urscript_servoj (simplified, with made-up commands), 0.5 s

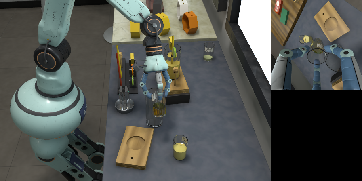R joints 15 6 117 -37 44 -87, 387 -222 195, 6 -48 -87, -12 86 -49, 45, tips 0 -29 146, 27 16 146, -27 16 146. Torso joints 272. Base. Camera 306 -1176 997, 0 78 -63, 100 -3 -4
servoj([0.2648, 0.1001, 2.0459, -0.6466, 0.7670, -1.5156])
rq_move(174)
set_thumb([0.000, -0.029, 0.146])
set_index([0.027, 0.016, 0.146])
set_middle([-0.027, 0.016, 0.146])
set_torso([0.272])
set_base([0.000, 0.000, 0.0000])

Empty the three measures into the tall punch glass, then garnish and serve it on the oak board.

servoj([0.2575, 0.0961, 2.0544, -0.6631, 0.7704, -1.4958])
rq_move(202)
set_thumb([0.000, -0.018, 0.142])
set_index([0.014, 0.008, 0.141])
set_middle([-0.013, 0.007, 0.140])
set_base([0.000, 0.000, -0.0001])
